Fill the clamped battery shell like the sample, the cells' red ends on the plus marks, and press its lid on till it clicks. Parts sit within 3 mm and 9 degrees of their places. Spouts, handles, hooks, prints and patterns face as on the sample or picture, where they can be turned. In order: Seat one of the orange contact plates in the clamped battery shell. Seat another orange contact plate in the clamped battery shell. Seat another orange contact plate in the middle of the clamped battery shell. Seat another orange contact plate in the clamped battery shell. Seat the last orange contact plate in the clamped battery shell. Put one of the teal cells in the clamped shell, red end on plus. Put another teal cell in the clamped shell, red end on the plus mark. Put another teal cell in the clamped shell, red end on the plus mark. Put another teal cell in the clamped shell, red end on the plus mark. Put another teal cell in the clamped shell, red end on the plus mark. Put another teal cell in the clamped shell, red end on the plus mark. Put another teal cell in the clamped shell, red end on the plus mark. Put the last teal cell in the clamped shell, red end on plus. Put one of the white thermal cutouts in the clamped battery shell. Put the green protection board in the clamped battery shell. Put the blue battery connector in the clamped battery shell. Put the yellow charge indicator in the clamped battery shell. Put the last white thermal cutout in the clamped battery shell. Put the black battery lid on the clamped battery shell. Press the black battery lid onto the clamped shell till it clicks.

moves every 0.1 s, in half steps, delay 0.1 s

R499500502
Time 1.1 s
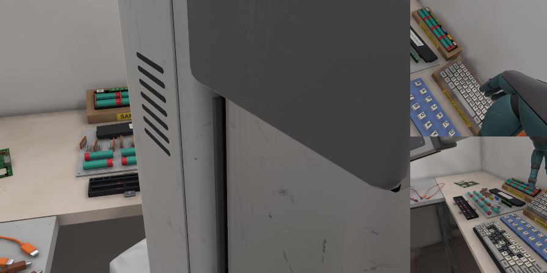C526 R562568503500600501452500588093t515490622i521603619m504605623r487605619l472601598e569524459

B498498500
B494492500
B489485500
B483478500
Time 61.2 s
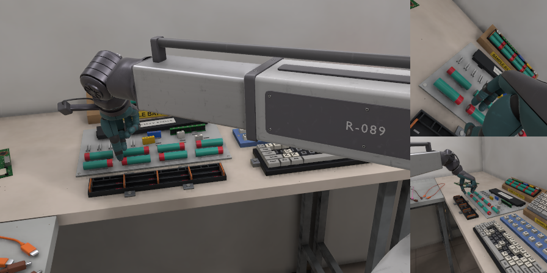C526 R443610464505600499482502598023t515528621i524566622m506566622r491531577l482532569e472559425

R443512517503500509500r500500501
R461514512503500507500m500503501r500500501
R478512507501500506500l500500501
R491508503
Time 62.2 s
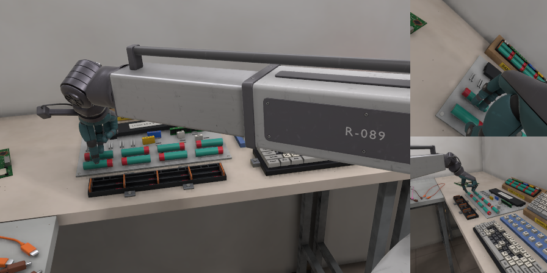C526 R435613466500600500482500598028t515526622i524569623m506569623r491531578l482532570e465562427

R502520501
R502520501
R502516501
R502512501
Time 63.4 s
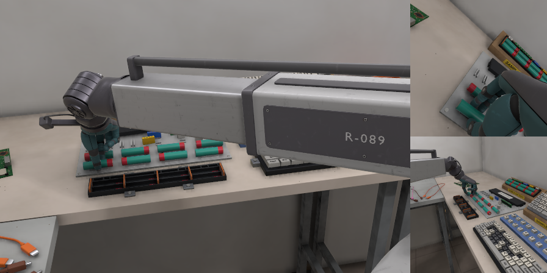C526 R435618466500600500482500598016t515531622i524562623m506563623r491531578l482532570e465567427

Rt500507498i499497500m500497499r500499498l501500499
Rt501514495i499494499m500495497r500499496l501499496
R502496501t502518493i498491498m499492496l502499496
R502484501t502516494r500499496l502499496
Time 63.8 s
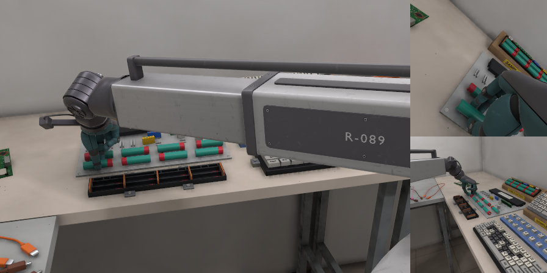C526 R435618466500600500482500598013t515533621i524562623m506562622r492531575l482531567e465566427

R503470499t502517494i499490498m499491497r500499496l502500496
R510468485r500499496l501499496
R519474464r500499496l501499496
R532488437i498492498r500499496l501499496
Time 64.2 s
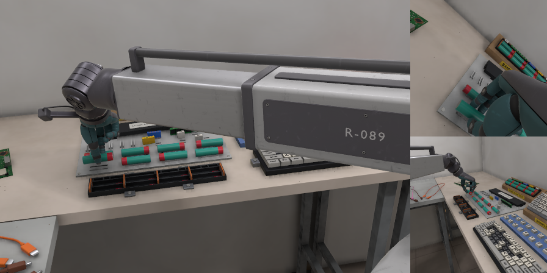C526 R437612462500600500482500598013t515533622i524561623m506562623r492529572l484530562e467561423

R540502421
R535510437r500499496l500500498
R523512462
R510508485t503518493r500500496l500501499
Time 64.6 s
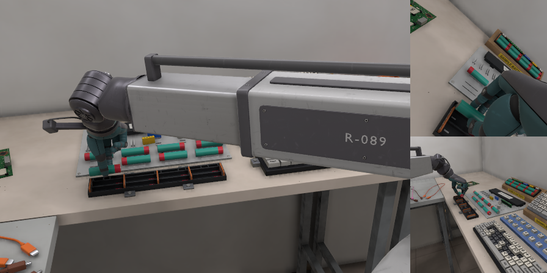C526 R444614449500600501482499598013t515533622i523561623m506561623r492528568l483530559e475563411

hold
hold
Rr500500497l500500499
hold
R501502503499502497500
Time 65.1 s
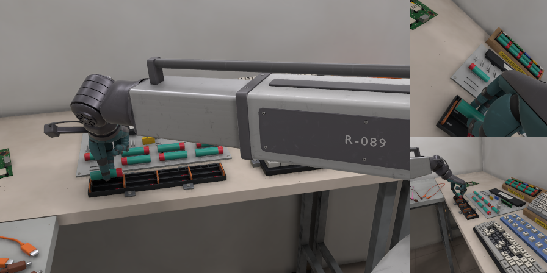C526 R444614448500600500482500598013t515533622i523561623m506561623r492528565l483531556e475563410

R501504503501504496500
R499508502
R501512503
R501512503
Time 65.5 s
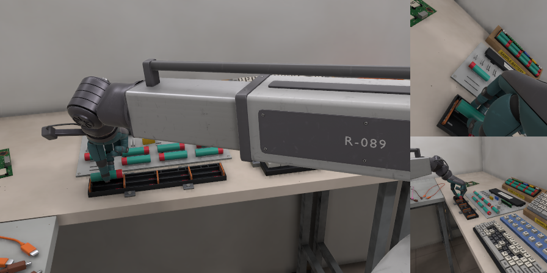C526 R444616448502600500484500599013t515533622i523561623m506561623r492528565l483531556e473564410

R502510501
hold
hold
hold
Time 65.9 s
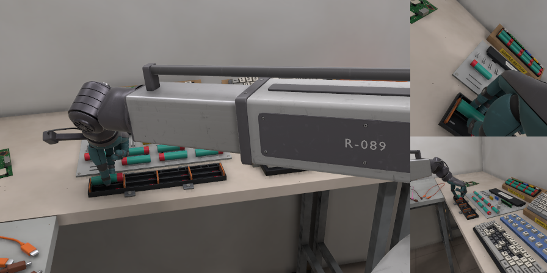C526 R444617448502600501484500599013t515533622i523561623m506561623r492528565l483531556e473565410

Rt501509497i500496499m500496498
Rt499500500i499500500m500499500r500500501
Rt500499500i500501500m500501500r500499500
Rm500501500r500500499
Rt500500499i500501500r500500499
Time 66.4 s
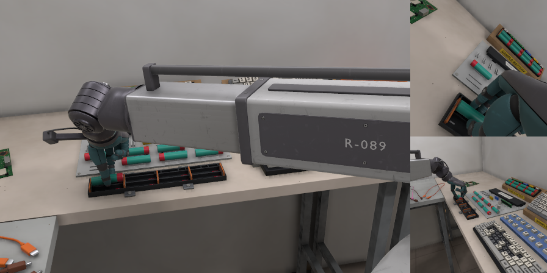C526 R444617448502600501484500599016t515531622i523562623m506563623r492528565l483531556e473565410

Rt500499500i500502500m500501500
Rt500495500i500506500m500505500r500500503l500501504
Rt500495500i500507500m500506500r499502506l500500505
Rr499502507l499501510
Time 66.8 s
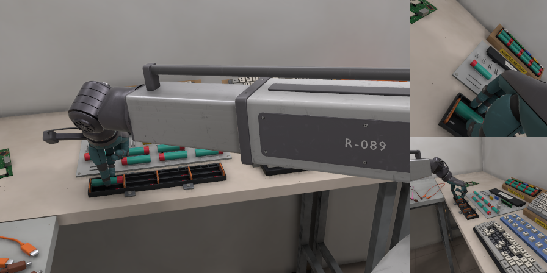C526 R444617448502600501484500599026t515527622i523568623m506568623r492529569l483531560e473565410

Ri501502500r499501505l500500505
Rr500501503l500500506
Rr500501503l500500505
R501494503r500501503
R501484503r500501503
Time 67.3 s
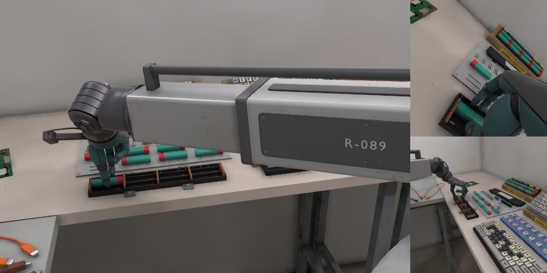C526 R444617448502600501484500599028t515526621i524569623m506569623r492531575l482531567e473565410

R504478508l500501502
R511478517r500500501
R522484536l500501502
R534490561499498502500
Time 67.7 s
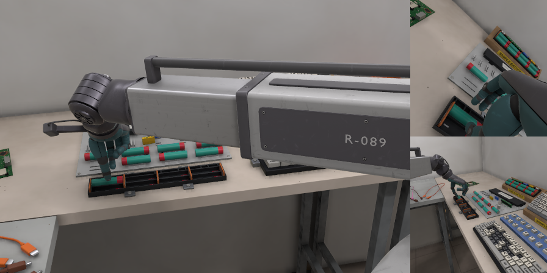C526 R445613450502600501484500599028t515526621i524569623m506569623r492531578l482531569e475562414

R545496578
R548500580501498503500
R539502564501498503500
R524504540
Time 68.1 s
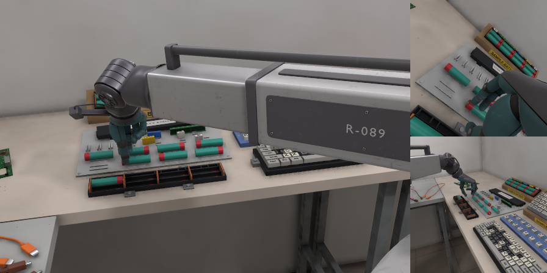C526 R454612467500600500482500598028t515526621i524569623m506569623r491531578l482532570e484561427

R511502519m501501500
hold
hold
hold
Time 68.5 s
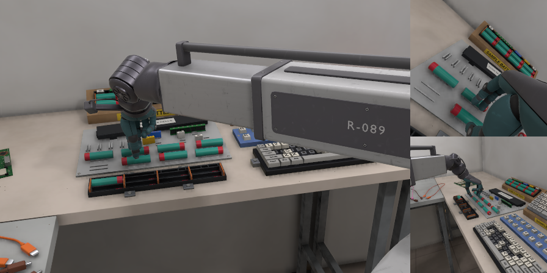C526 R456613470500600500482500598028t515526621i524569623m507570623r491531578l482532570e485562429

hold
R501508503
R501516503
R500520500
R500520500
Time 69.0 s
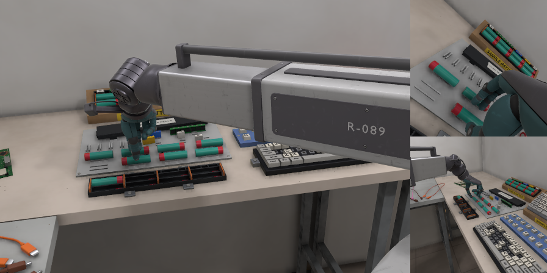C526 R456616470500600500482500598028t515526621i524569623m507570623r491531578l482532570e485564429

R502518501
R502514501t500501500i500499500m500498500
Rt500504500i500496500m500495500
Rt500508501i500493500m500492500
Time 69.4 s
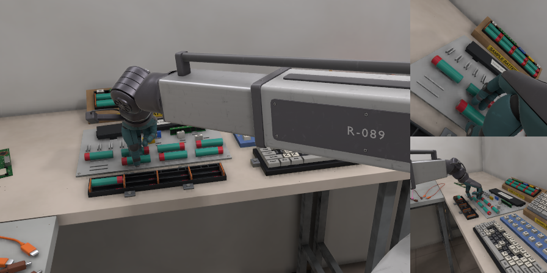C526 R456619469500600500482500598027t515527621i524568623m507569623r491531578l482532570e485567428

Rt500509500i500496500m500495500
Rt500504500i500495499m500495500
Rt500500499i499499500m499499500
R501500503t501507497i499496499m499495498r500500498l501500499
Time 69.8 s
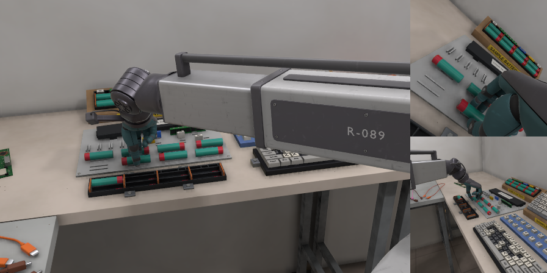C526 R456618469500600500482500598016t515532622i524563623m507563623r491531578l482532570e485566429

Rt502514495i499493499m499493497r500499496l502500497
R502498501t502518493i499491498m500491496l502499496
R502484501t502517494r500499496l502499496
R502472501i498491498m500491496r500499496l502499496
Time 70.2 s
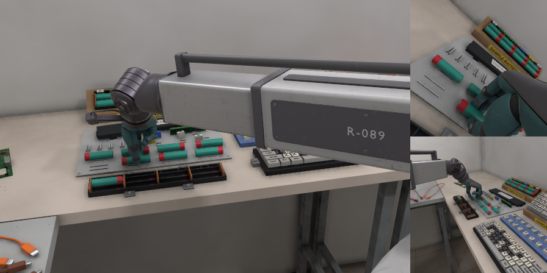C526 R456617469500600500482500598013t515534621i524562623m507562623r492530575l483531566e485565429

R500470500499496502500r500499496l501499496
R500474500499492502500r500499496l501499496
R499480497498480499500t502517494r500499496l501500497
R497488493497468498500r500499496l501500497
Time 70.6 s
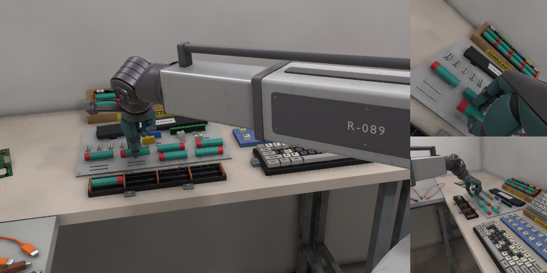C526 R455612469500600500475500597013t515534621i523562623m507562622r492529570l484530561e486561429

R494494487496452499500r500499496
R492498483494438498500
R493500478495424497500i499492498r500500496l500501499
R491500475495414497500
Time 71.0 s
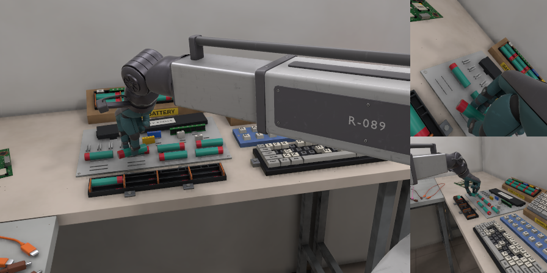C526 R454611465503600497442504581013t514533622i523561623m507562622r492528568l484530559e492559432

R489500473493410496500
R489500473494408494500r500500497l500501499
R489498473499408494500
R488498471502408494500
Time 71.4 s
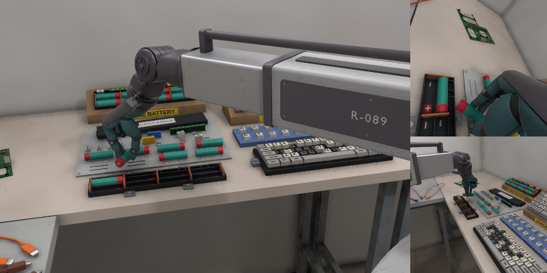C526 R452611459509600499405509528013t514533622i523561623m507562622r492529565l483531557e493558440

R488498471504408493500
R491500470509406494500
R492500468517406499500
R494500470523406505500
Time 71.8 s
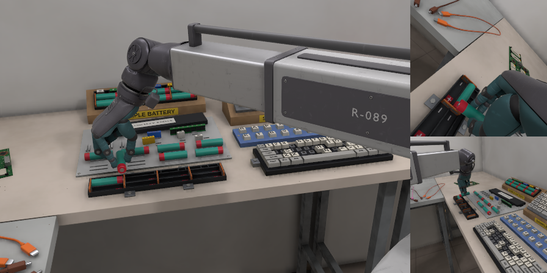C526 R449611452508598517412515455013t514533622i523561623m507562622r492529564l483531556e487557444

R495500468524404511500
R497502469523404515500
R497502472518406517500
R497500476512410508500
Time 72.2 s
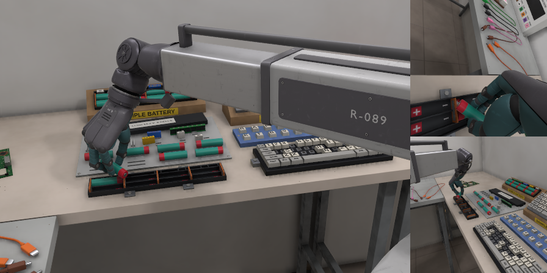C526 R447611446480593530459520411013t514533622i523561623m507562622r492529564l483531556e484558442

R492502480504424483500
R487504484499440461500
R489506488502458458500
R491508492504472464500
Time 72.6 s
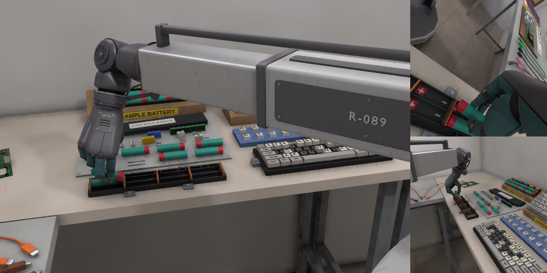C526 R445612442484596523505524403013t514533622i523561623m507562622r492529564l483531556e467557442

R496508495503486478500
R498508499501494488500
R500504500501498496500
hold
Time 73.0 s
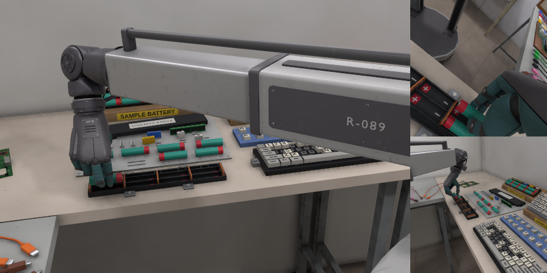C526 R445614441495597524518525405013t514533622i523561623m507562622r492529564l483531556e460558441

R502498501
hold
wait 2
R501502503500502500500
R501506503499504497500
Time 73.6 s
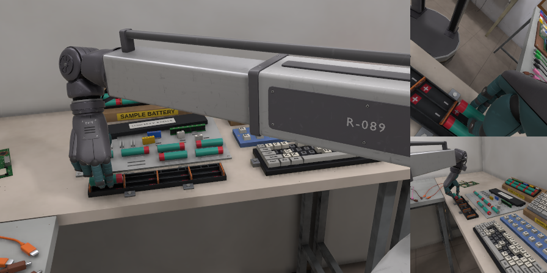C526 R445614441496597524517525405013t514533622i523561623m507562622r492529564l483531556e460558441

R501510503
R499512502
R500512500
R502510501
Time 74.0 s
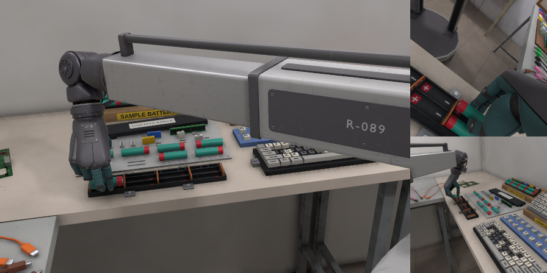C526 R445617441497597524516524404013t514533622i523561623m507562622r492529564l483531556e459561441

hold
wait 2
Rt501509497i500496499m499495498
Rt499500500i500501500m500501500r500500501
Rt500499500r500500501
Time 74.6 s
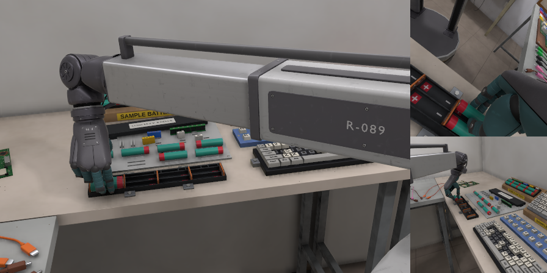C526 R445617441497597524516524404014t514533622i524562623m506563623r492529564l483531556e459561441

Rr500500499
Rt500499500i499500500m500501500r500500499
Rt500499500i500501500
Rt500495500i500505500m500505500r500500501
